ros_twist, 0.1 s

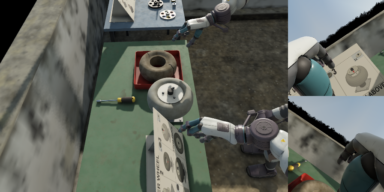R 693 -282 258, 55 15 -82, 80 21 57, 58, tips 21 4 153, 21 111 154, 8 55 93. L 691 288 256, 53 -10 -84, -83 13 -53, 59, tips 22 -4 153, 21 -112 155, 9 -54 92. Base. Camera 836 691 1043, 6 -60 -80, -100 -3 -4

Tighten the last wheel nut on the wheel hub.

right_twist: {linear: {x: 0.000, y: 0.000, z: 0.000}, angular: {x: 0.00, y: 0.00, z: 0.00}}
right_gripper: {position: 0.059}
right_thumb: {thumb_x: 0.000, thumb_y: 0.000, thumb_z: 0.000}
right_index: {index_x: 0.000, index_y: 0.000, index_z: 0.000}
right_middle: {middle_x: 0.000, middle_y: 0.000, middle_z: 0.000}
left_twist: {linear: {x: -0.009, y: 0.051, z: 0.011}, angular: {x: 0.06, y: -0.12, z: -0.17}}
left_gripper: {position: 0.059}
left_thumb: {thumb_x: 0.000, thumb_y: 0.000, thumb_z: 0.000}
left_index: {index_x: 0.000, index_y: 0.000, index_z: 0.000}
left_middle: {middle_x: 0.000, middle_y: 0.000, middle_z: 0.000}
cmd_vel: {linear: {x: 0.000, y: 0.000}, angular: {z: 0.00}}
